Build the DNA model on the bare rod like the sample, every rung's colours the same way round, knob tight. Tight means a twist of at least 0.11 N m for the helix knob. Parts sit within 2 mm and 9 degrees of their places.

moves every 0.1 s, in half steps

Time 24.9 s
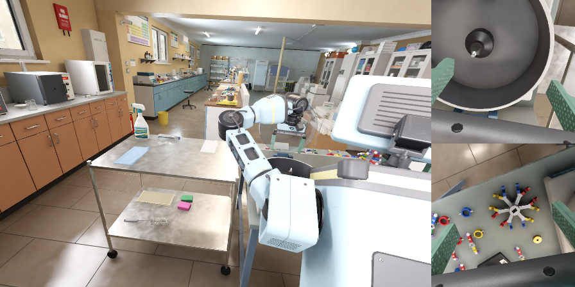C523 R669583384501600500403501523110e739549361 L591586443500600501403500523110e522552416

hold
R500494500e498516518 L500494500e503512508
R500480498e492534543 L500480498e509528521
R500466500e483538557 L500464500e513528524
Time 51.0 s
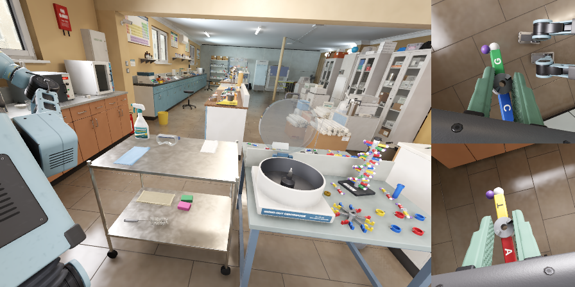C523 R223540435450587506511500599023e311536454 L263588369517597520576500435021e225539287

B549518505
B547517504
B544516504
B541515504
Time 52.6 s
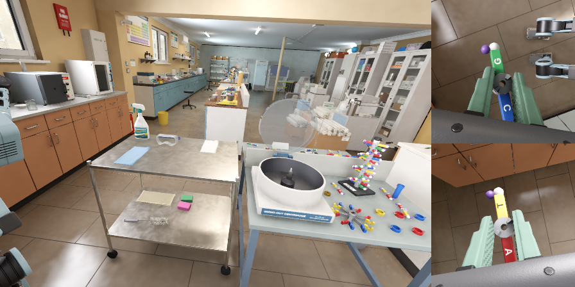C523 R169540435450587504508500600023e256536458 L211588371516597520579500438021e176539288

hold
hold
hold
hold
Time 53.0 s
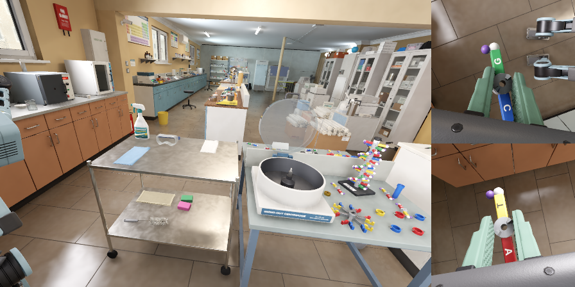C523 R169540435450586504508500600023e256536457 L212588371516597520579500438021e176539288

hold
hold
B501500499
B503501494
B506503488
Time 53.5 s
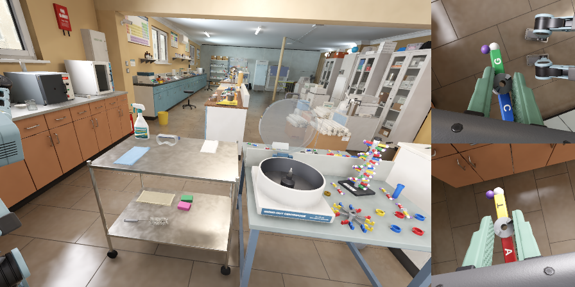C523 R169540436450586504508500600023e256536458 L212588371516597520578500438021e175539289

B510505480
B513507473
B517508466
B520509460
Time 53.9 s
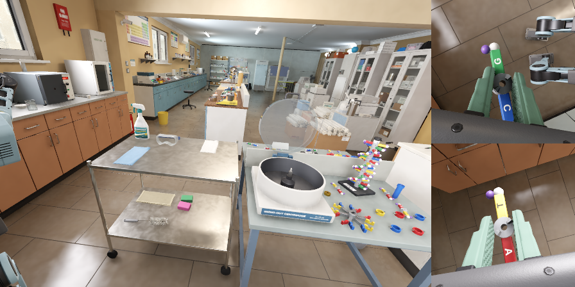C523 R172540447451586509517500598023e260536460 L208588379518597519572500431021e166539298

B523511454
B526512447
B529513442
B532514437
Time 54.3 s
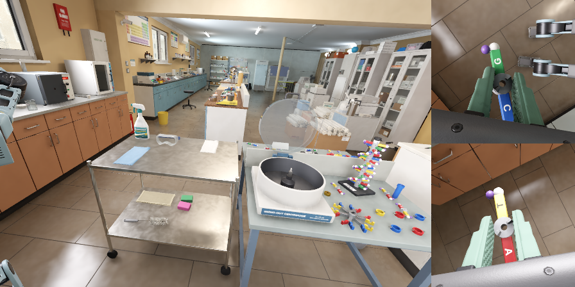C523 R179540466453586517533500594023e268536465 L204588393521597516560500420021e150539318

B534515433
B536515429
B539516424
B540517421
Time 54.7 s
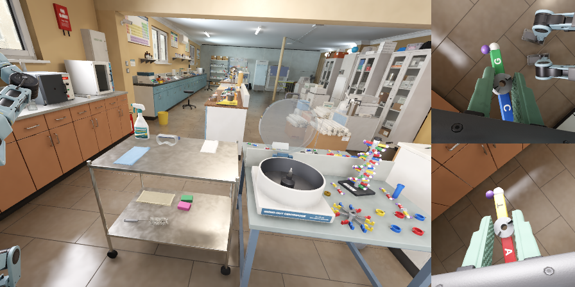C523 R194540489457586527553500585023e279536469 L202588413524597511541500409021e134539350

B541517419
B542517417
B543518416
B544518414
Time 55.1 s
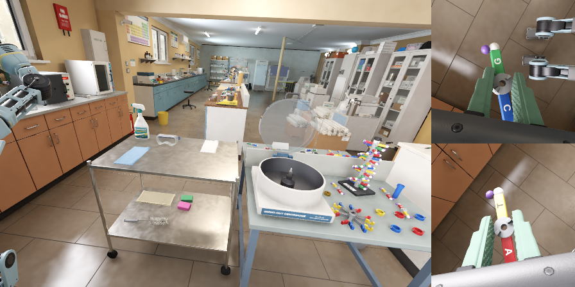C523 R216540511465586536572500569023e293536470 L205588435525597504517500402021e123539391

B544518414
B543518415
B543518415
B542517418
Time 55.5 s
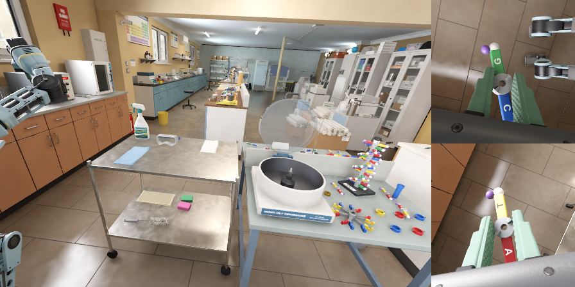C523 R243540528476586544587500549023e308536468 L213588457526597498492500400021e123539435

B541517420
B539516422
B537516426
B536515429
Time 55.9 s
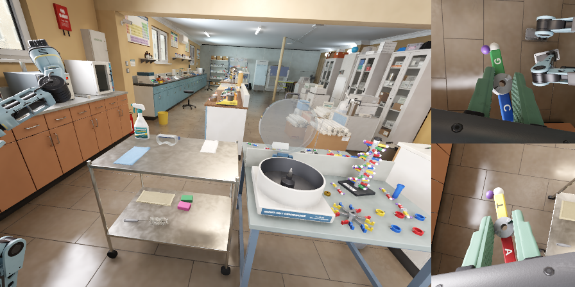C523 R271540536486586548596500527023e321536463 L225588474525597492469500405021e133539474

B533515434
B530514439
B528512444
B526511449
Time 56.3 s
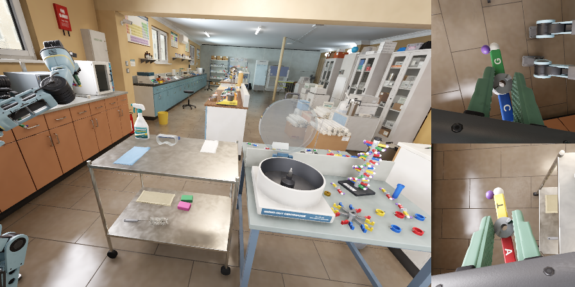C523 R291540538494586550599500512023e330536457 L236588484523597488454500411021e148539502

B522510456
B519509462
B516508468
B512506475
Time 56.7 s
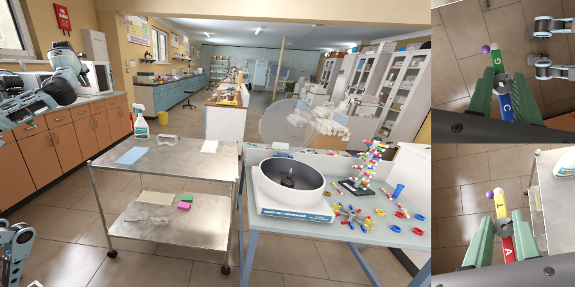C523 R307540537501587550600500499023e335536452 L246588490521597485443500417021e159539519

B509504482
B505503489
hold
B501501499
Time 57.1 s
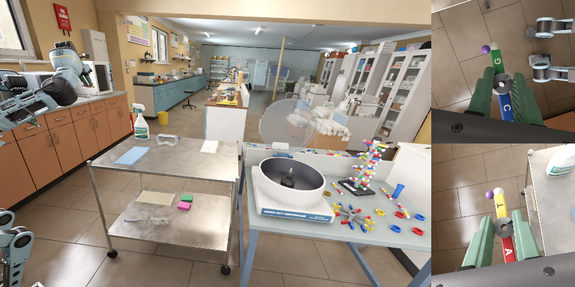C523 R310540536502587550600500496023e336536450 L248588492521597485441500419021e163539524

B503502499
B505504497
B507506496
B508508494
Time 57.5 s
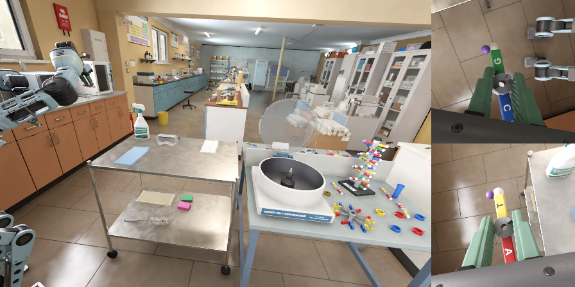C523 R310540538503586550600500495023e336536452 L248588494521597485441500420021e163539526

B510511493
B512512492
B514513491
B516515490
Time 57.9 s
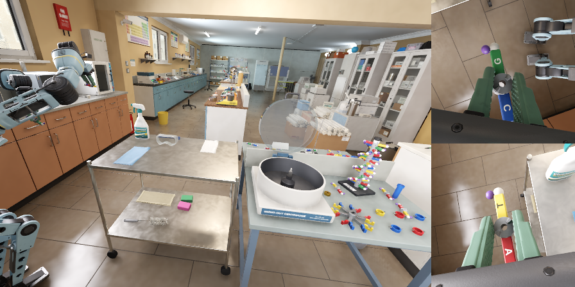C523 R311540542504586550600500493023e334536455 L247588499520597484439500421021e163539534

B517517489
B518518488
B520520486
B522521485
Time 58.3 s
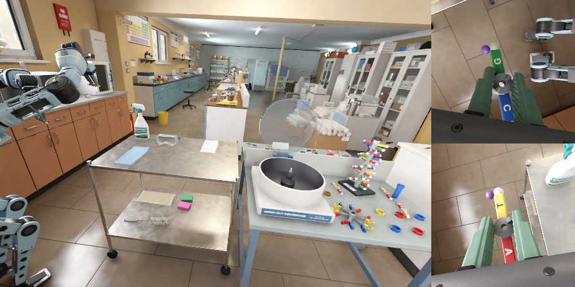C523 R312540549506586550599500489023e331536461 L246588509520597483435500424021e164539546

B524523484
B525524484
B527526482
B528527482
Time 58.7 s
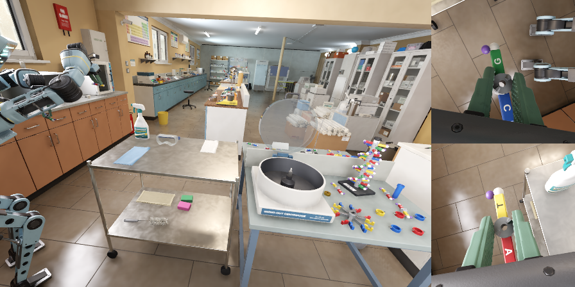C523 R313540559508586550599500484023e329536469 L246588522519597482432500427021e165539562

B529528481
B531529480
B532530478
B534532478
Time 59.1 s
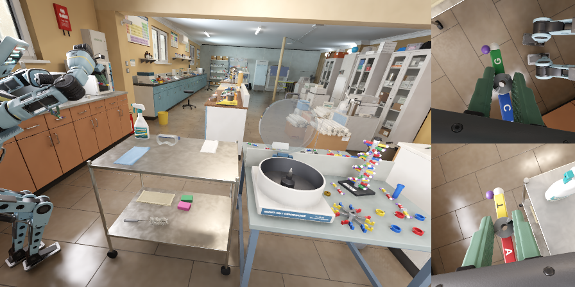C523 R316540569511586549597500478023e326536479 L246588537518597481427500431021e169539581

B534533478
B535534477
B537535476
B538535475
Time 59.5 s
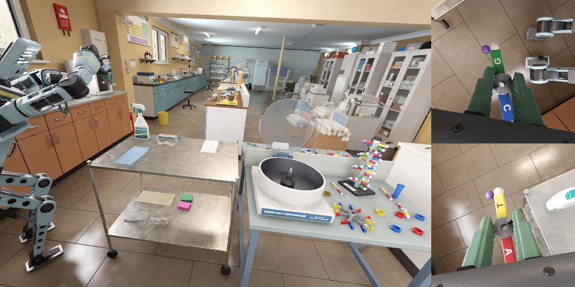C523 R319540580514586548596500472023e323536491 L247588552517597480423500436021e173539604

B539536475
B539537475
B540538474
B540538473
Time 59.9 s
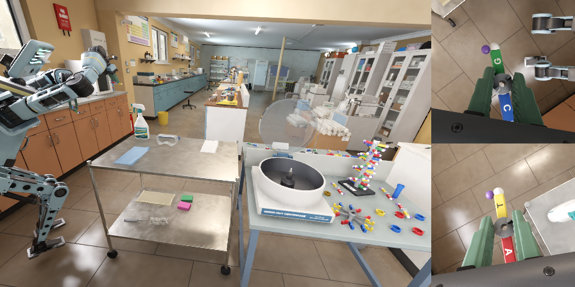C523 R324540593518586547594500465023e321536504 L250588571515597479419500442021e180539628

B541539473
B542539473
B542539472
B542540472
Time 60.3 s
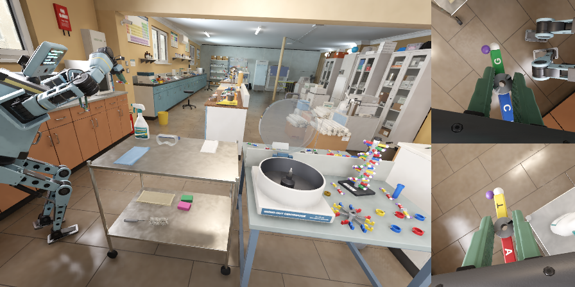C523 R330540607522586545590500457023e320536518 L255588590513597478414500449021e190539653

B542540472
B543541472
B543541472
B543540472
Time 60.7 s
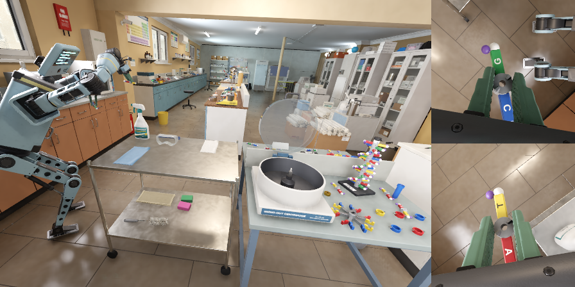C523 R338540620526586543586500450023e320536532 L261588610511597477410500456021e202539678

B543540472
B543540472
B543540472
B542540473
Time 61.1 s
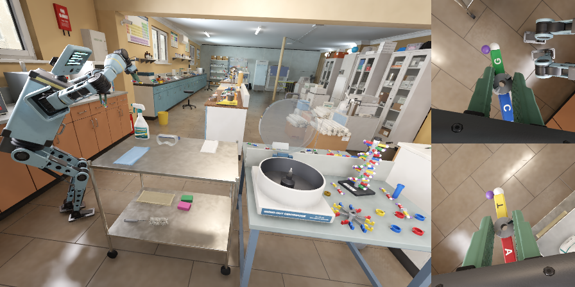C523 R346540633529586541582500443023e321536546 L270588629509597476407500464021e216539701

B542540472
B541539473
B541538473
B540538474
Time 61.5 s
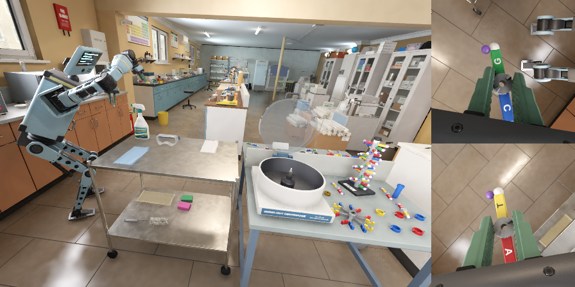C523 R357540645533586538576500435023e324536560 L280588648507597475404500473021e231539723

B539537474
B538536475
B537535476
B536535476
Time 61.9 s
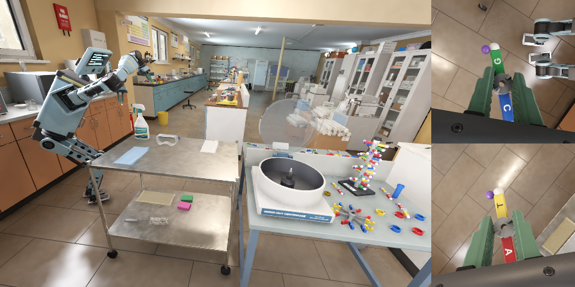C523 R366540655535586536571500430023e327536572 L290588664505597475402500480021e247539742

B536534476
B535533478
B534532478
B532531479
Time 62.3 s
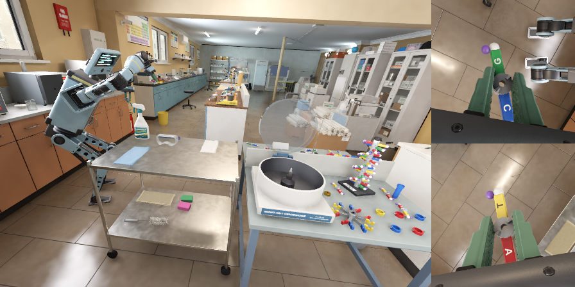C523 R375540662537587533567500426023e331536584 L299588676504597474401500486021e263539759

B531529480
B529528481
B528527481
B526526482
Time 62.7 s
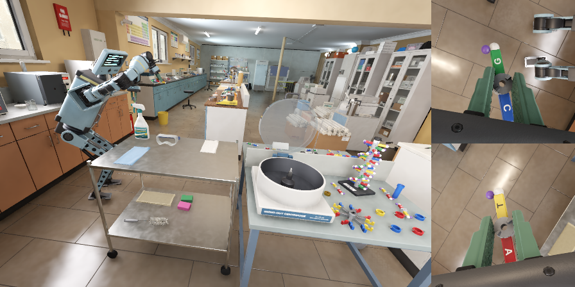C523 R384540669540587531562500421023e335536593 L309588688502597474400500492021e277539772

B525524483
B524522485
B522521486
B520520487
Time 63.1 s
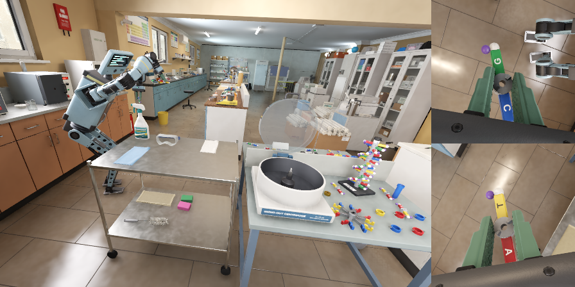C523 R391540674541587529558500419023e338536600 L317588696501597474400500497021e289539781

B518518487
B517516489
B516515490
B514513491
